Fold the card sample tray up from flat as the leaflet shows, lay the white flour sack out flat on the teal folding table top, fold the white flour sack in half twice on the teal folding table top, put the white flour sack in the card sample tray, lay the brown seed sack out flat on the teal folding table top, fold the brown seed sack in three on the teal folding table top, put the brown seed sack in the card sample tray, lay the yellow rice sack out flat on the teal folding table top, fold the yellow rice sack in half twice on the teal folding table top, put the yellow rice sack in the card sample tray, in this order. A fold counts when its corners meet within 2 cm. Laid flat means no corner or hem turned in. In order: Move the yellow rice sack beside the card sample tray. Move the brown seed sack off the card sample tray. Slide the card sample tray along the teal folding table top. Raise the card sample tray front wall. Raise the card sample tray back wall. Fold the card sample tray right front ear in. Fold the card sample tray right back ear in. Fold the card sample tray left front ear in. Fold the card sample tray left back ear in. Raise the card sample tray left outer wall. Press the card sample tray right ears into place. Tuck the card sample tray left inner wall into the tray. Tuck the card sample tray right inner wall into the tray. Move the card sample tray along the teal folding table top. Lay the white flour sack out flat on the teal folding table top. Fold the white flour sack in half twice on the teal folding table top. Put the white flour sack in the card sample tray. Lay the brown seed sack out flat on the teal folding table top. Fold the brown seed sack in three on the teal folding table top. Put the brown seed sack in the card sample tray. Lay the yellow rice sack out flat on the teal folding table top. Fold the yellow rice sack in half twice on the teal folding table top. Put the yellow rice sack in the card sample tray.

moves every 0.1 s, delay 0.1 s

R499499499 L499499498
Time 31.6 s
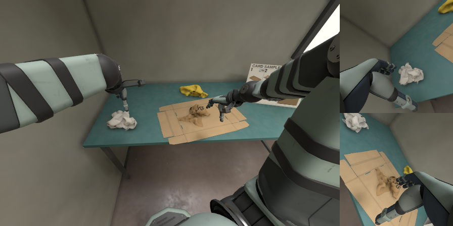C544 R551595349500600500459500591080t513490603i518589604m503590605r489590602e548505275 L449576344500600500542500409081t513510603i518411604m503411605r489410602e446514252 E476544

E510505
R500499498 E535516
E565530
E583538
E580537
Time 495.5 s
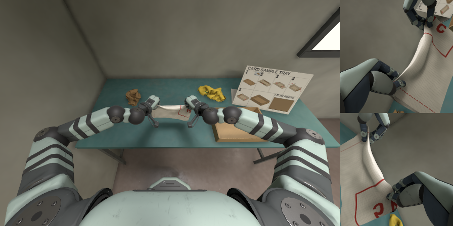C555 R523627352492590544456458579000t516533604i518546606m503542605r490536601e605589284 L478627351507590544458542420000t515467604i518454606m503458606r489462602e396595285 E500555

hold
B500498500
B500492500
B499484500
B499475501
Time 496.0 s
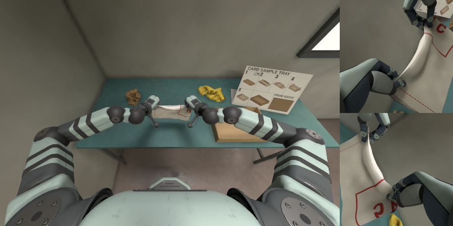C555 R524626352492590544456458579000t516533604i518546606m503542605r490536601e606589284 L479627351507590544458542420000t516467604i518454607m503458606r489463602e397595285 E500555

B499467501
B499461500
B498454500
B498449501
B498445501
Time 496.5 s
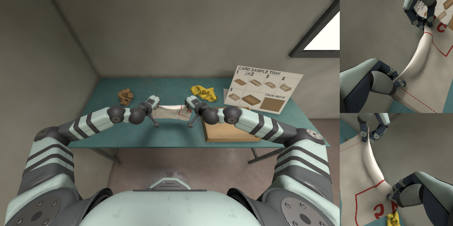C555 R524627352492590543456458579000t516533604i518546606m503542605r490536601e606589283 L479627351507590544458542420000t516467604i518454607m503458606r489463601e397595285 E500555

B498441501
L501499499 B498438501
B498436501
B498436501
B498436501
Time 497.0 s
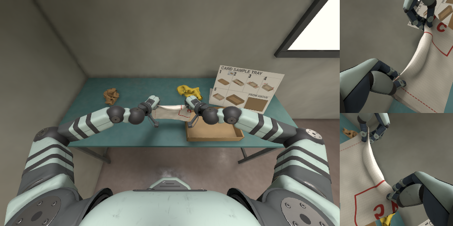C555 R523627352492590544456458579000t516533604i518546606m503542605r490536601e605589284 L478627351507590544458542420000t516467604i518454607m503458606r489463601e396595285 E500555

B498437501
B498440501
B498443501
B498448501
B498453501
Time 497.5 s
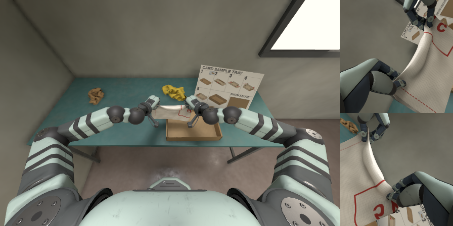C555 R523627352492590544456457579000t516533604i518546606m503542605r490536601e604589284 L478627351507590544458542420000t516467604i518454607m503458606r489463601e395595285 E500555

B499459501
B499466501
B499474500
B499481500
B500489500
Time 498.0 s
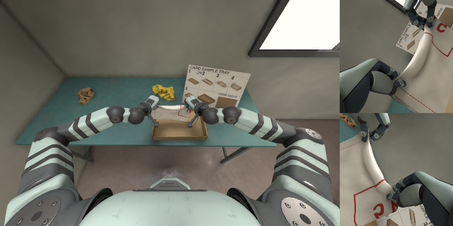C555 R523627352492590543456457579000t516533604i518546606m503542605r490536601e603589284 L477627351506590544458542420000t516467604i518454607m503458606r489463601e395595285 E500555

hold
hold
hold
hold
hold
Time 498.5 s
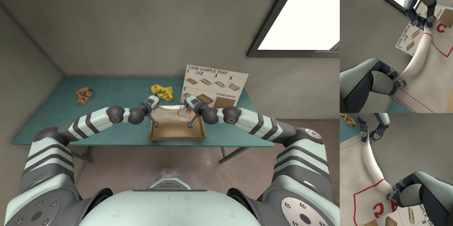C555 R523627352492590544456458579000t516533604i518546606m503542605r490536601e605589284 L478627351507590544458542420000t516467604i518454607m503458606r489463601e396595285 E500555

hold
hold
hold
hold
hold
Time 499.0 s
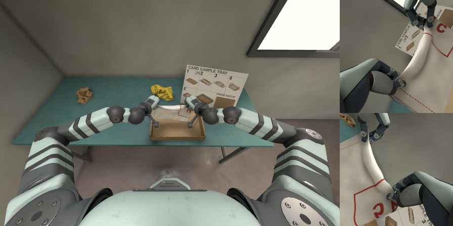C555 R523627352492590544456458579000t516533604i518546606m503542605r490536601e605589284 L478627351507590544458542420000t516467604i518454607m503458606r489463601e396595285 E500555

R506504481498501499500 L507504481498499501500
R513508463497502498500 L513509464497499502500
R516509457497503498500 L516510459496499502500e516511509
R516510459496503498500 L516510460496499502500e525511515
R513515466495503498500 L513514467496499502500e531506520
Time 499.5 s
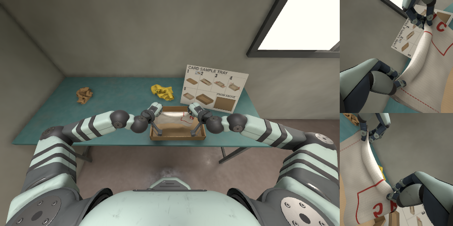C555 R528630339495591541458461582000t516533604i518546606m503542605r490536601e610588278 L483631339505592540458538417000t516467604i518454607m503458606r489463601e400597287 E500555

R509521475495503498500 L509520477495498503500e532505520
R505528486494503498500 L505528487494498503500e518502510
R501534495494502497500 L502534496494497503500
R498533507493502496500e488516511 L498533508493496504500
R497527518491504496500e480511524 L498528518491496504500
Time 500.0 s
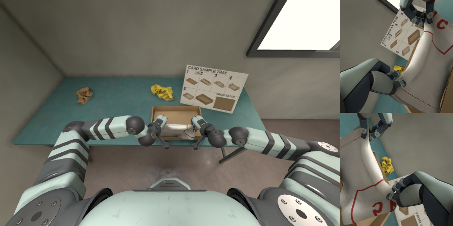C555 R532643328501595531460472587000t516533604i518546606m503542605r490536601e611592273 L487643328499595531460529413000t516467604i518454607m503458606r489463601e410599294 E500555

R498524527489505495500e474507532 L500524526489496504500
R500521532489505495500 L501520532488495505500
R500520533489505495500 L501520533489495505500e523501510
R500521532489505496500 L501521532490496504500e522501508
R499522530489504496500 L500522530490497504500e523500508
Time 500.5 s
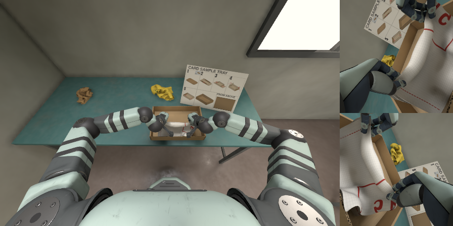C555 R532657342510599512467492594000t516533604i518546606m503542605r490536601e598596287 L487657342489599511467507406000t516467604i518454606m503458606r489463601e419599298 E500555

R499522530490504496500 L500522530490496504500e527499508
R500521528491503497500 L500521528491496503500e528500507
R500520525493503497500 L500520525493498502500
R500518522494502498500 L500518522495498502500
R500516520495502498500 L500517520495498502500
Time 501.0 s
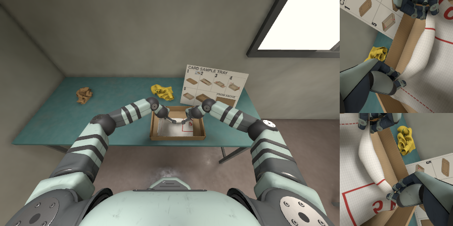C555 R532669357516598492473512596000t516533604i518546606m503542605r490535601e583598297 L487669357484598492473488405000t516467604i518454606m503458606r489463601e433599302 E500555

R500516520496502498500 L500516519495498502500
R500516519496502498500 L499515519496499502500
R500510512 L499510512498499501500
hold
R500499499500500500500 L498500499
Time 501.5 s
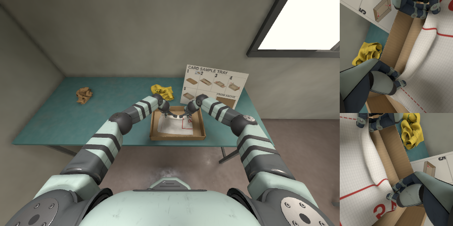C555 R532678366518597483477521595000t516533604i518546606m503542605r490535601e569599302 L487678367481597483476479405000t516467604i518454606m503458606r489464601e449598303 E500555

L498499498
hold
hold
Rt504541472 Lt504461474
Rt502533481i499481490m501493495r499503500 Lt502468482i497523489m501509494r500498500
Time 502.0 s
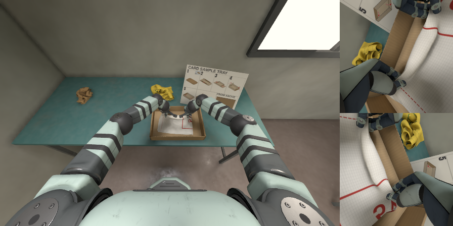C555 R532678367518597483477521595000t516533604i518546606m503542605r490535601e569599302 L487678367482597483476479405000t516467604i518454606m503458606r489464601e449598303 E500555

Rt498508496i500500498m501508500r498516503 Lt498492496i499500499m500492499r499485502
Rt497484501i500516500m500519501r498524502 Lt497516501i499484499m499481499r499475502
Rt497478501i501519500m501521500r499523501 Lt496521501i499481500m498477500r500477501
Rt497477501i500518500m501517500r501513499 Lt497523501i500480498m499483499r501484499
Rt499489500i500507500m501508500r501509499 Lt499511500i500491499m500492499
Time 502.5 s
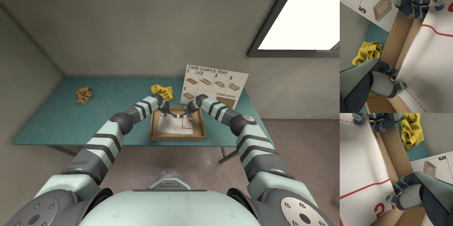C555 R532678367518597483477521595023t513523605i518559605m503558606r488557603e569599302 L487678367481597483476479405023t514477604i517442606m504441606r488442603e449598303 E500555

Rt500497500m500502500 Lt500503500i500498499m500499499
hold
Rt500501500 Lt500499500
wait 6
R500498499
R500490501502500501500 L499490500502500500500
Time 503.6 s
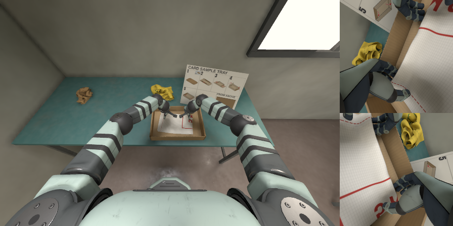C555 R532678367518597483477521595040t513513605i518566605m503566605r489566602e569599302 L487678367481597483476479405041t513487604i517434605m504434605r489434602e449598303 E500555

R500478503505500501500 L499478503505500499500
R502469500508498502500e520493496 L498469501507502497500
R503465494509496502500e528493492 L495464495508504497500e465493501
R508462486510494503500e536491487 L491461487510506497500
R512461480510492503500e541490482 L486461480511508496500
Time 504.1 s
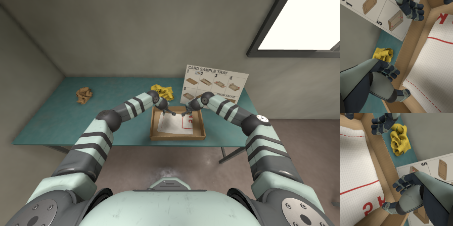C555 R533664367516599496472508596040t513513605i518566605m503566605r489566602e578595300 L486664367484599496472491404041t513487604i517434605m504434605r489434602e438595304 E500555

R520469474508494503500 L478469474508507497500
R527478469506496502500 L471479469505504498500
R532486466504497502500 L467486467504503498500
R535489465503497502500 L464489466504503498500e452498474
R536490465504497502500 L463490465504503498500e453498469
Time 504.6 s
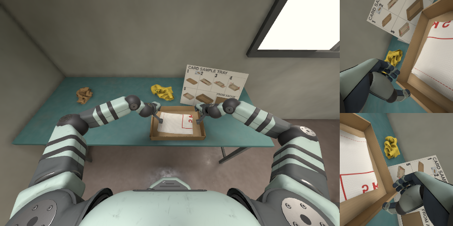C555 R547650353511599510463494593040t513513605i518566605m503566605r489566602e602590286 L472651353489599511463506407041t513487604i517434605m504434605r489434602e410591296 E500555

R535490465504497502500 L463490465504503498500e456494465
R535490464504497502500 L463490465503503498500e457493460
R533491466504497502500 L464490467503503498500
R522494477 L476494478
R509498491 L490498491
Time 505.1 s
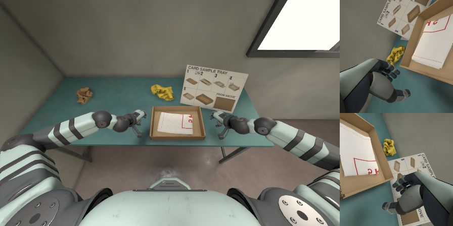C555 R566645335507598518459486590040t513513605i518566605m503566605r489566602e621582260 L453646336493598518458514410041t513487604i517434605m504434605r489434602e385588276 E500555

L498501500500500500500
hold
hold
hold
hold
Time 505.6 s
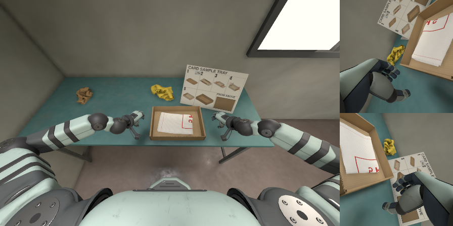C555 R567646334507598518458486590040t513513605i518566605m503566605r489566602e622581256 L452646334493598518458514410041t513487604i517434605m504434605r489434602e383587272 E500555

hold
R500499498
hold
hold
hold
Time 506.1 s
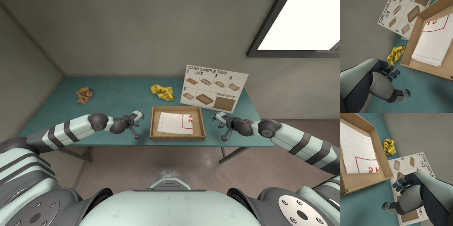C555 R567645334507598518459486590040t513513605i518566605m503566605r489566602e622580256 L452646335493598518458514410041t513487604i517434605m504434605r489434602e383587272 E500555

L499499498
B501503500
B503510500
B506519499
B509528499
B512536499
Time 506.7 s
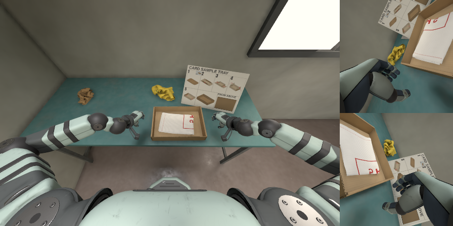C555 R566646334506598518459486590040t513513605i518566605m503566605r489566602e620580256 L451645335493598519458514410041t513487604i517434605m504434605r489434602e381587273 E500555

B514543499
B515549499
B517554499
B519558499
B520562499
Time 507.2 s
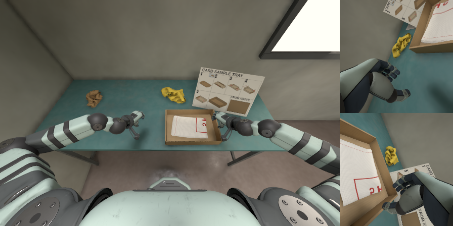C555 R567645334507598518459486590040t513513605i518566605m503566605r489566602e622580256 L451646335493598518458514410041t513487604i517434605m504434605r489434602e382587272 E500555

B521565498
B521566498
B521565498
B521564499
B520562499
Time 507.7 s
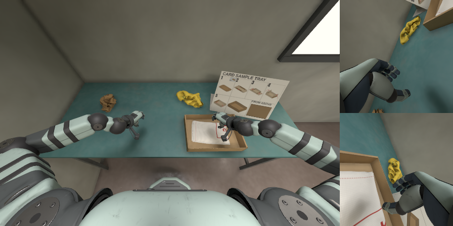C555 R567645334507598518459486590040t513513605i518566605m503566605r489566602e623580256 L452646335493598518458514410041t513487604i517434605m504434605r489434602e384587272 E500555

B518558499
B517555498
B516548498
B514542499
R502500499 B511535500
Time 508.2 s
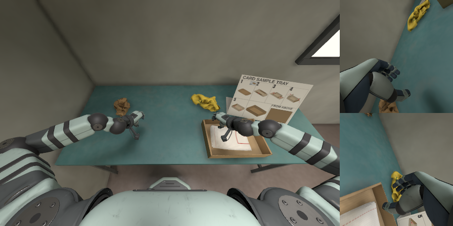C555 R568645334507598518459486590040t513513605i518566605m503566605r489566602e623580255 L452646334493598519458514410041t513487604i517434605m504434605r489434602e384587272 E500555

B509527499
B506519499
B503511500
hold
hold
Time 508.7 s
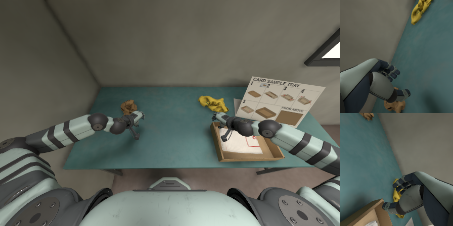C555 R568645334507598518459487590040t513513605i518566605m503566605r489566602e624580255 L453646334493598518458514410041t513487604i517434605m504434605r489434602e384587272 E500555

hold
hold
hold
hold
hold
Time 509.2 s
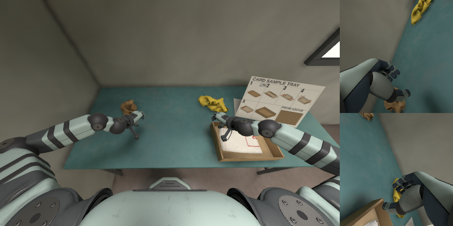C555 R567645334507598518459486590040t513513605i518566605m503566605r489566602e622580256 L452646335493598518458514410041t513487604i517434605m504434605r489434602e383587272 E500555

hold
hold
L485502511503496500500t500503500i500497500m500497500r500496500
L469505523506492499500t500507500i500493500m500493500r500493500
L462506527507490499500t500508500i500492500m500492500r500491500
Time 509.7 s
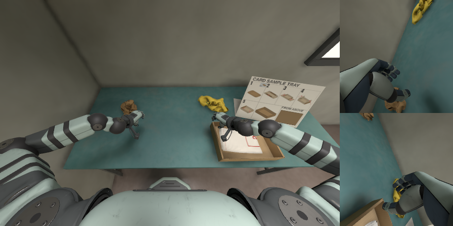C555 R567645334507598518459486590040t513513605i518566605m503566605r489566602e622580256 L449646337493598520460516410042t512488604i517434605m504434605r489433602e382587271 E500555

L462505526507490499500t500506500
L463505527507491499500
L463506527507491499500
L464506526508490499500e500508496
L467504524507491499500
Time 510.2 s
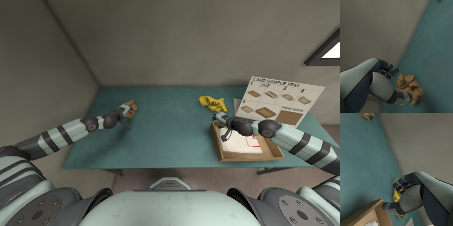C555 R567645334507598518459486590040t513513605i518566605m503566605r489566602e622580256 L429650352490595531477528407057t512495604i518426605m504426605r489425602e379588265 E500555

L479503514504495499500
L494500504
L500499499501499500500
L501499499
hold
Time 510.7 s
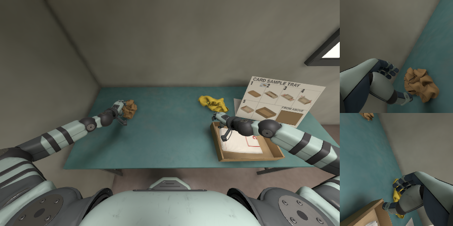C555 R567645334507598518459486590040t513513605i518566605m503566605r489566602e622580256 L420651359488593536485534407057t512496604i517426605m504426605r489425602e380590264 E500555

L500502501
L501514513497497498500
L501527527495494496500
L502533534494492495500
L502533532494492495500e530521529
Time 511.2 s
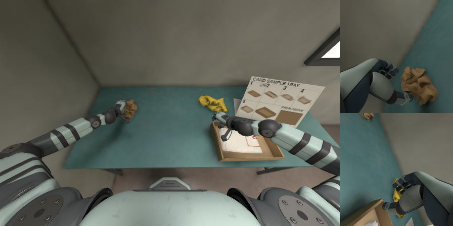C555 R567645334507598518459486590040t513513605i518566605m503566605r489566602e623580256 L420657365489594532491531405057t512496604i517426605m504426605r489425602e384593271 E500555

L502530524496494496500
L501526513497497498500
L500523505499498499500
L499521501
L499521499
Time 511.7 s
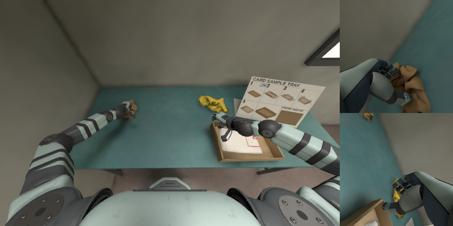C555 R567645334507598518459486590040t513513605i518566605m503566605r489566602e622580255 L420674376493597524502524403057t512496604i517426605m504426605r489425602e396602281 E500555

L500519499
L500512499
hold
hold
hold
